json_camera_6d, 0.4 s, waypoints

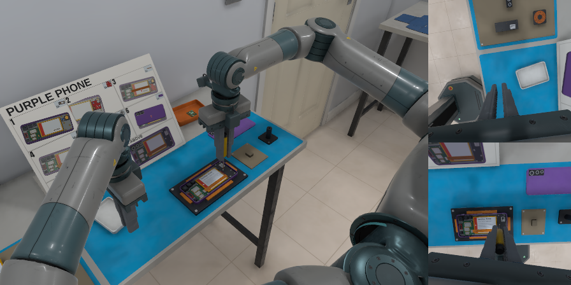R 26 32 898, -1 76 66, 84 -35 41, 14. L -188 179 716, -1 75 66, -69 -48 54, 13. Base. Camera 1545, 0 -75 -66
{"right": {"position": [0.026, 0.032, 0.898], "rotation": [-0.542, -0.553, 0.633, 0.841, -0.352, 0.412], "gripper": 0.014}, "left": {"position": [-0.188, 0.179, 0.716], "rotation": [-0.727, 0.449, -0.519, -0.687, -0.481, 0.545], "gripper": 0.013}, "base": [0.000, 0.000, 0.000]}

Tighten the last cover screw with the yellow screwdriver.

{"right": {"position": [0.026, 0.034, 0.898], "rotation": [-1.000, -0.018, 0.016, 0.024, -0.656, 0.754], "gripper": 0.000}, "left": {"position": [-0.188, 0.179, 0.716], "rotation": [-0.727, 0.449, -0.520, -0.687, -0.481, 0.545], "gripper": 0.013}, "base": [0.000, 0.000, 0.000]}
